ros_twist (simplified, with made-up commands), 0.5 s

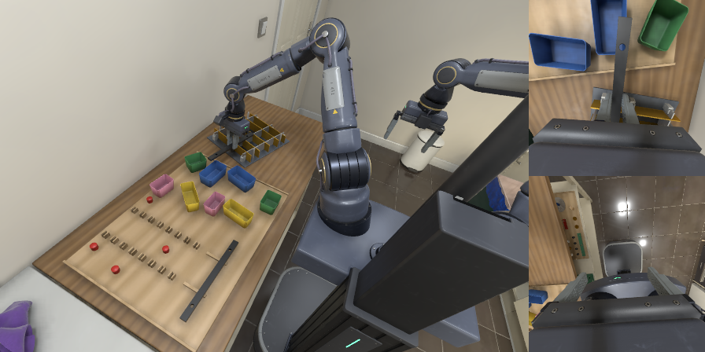R 305 52 283, 0 0 -100, 0 -100 0, 110. L 172 611 96, 0 0 -100, 21 98 0, 17. Base. Camera -503 248 695, 68 21 -70, 43 -89 15

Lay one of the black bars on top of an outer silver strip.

right_twist: {linear: {x: 0.000, y: 0.000, z: 0.000}, angular: {x: 0.00, y: 0.00, z: 0.00}}
right_gripper: {position: 0.110}
left_twist: {linear: {x: 0.228, y: 0.083, z: -0.003}, angular: {x: 0.01, y: 0.00, z: -0.11}}
left_gripper: {position: 0.000}
cmd_vel: {linear: {x: 0.000, y: 0.000}, angular: {z: 0.000}}
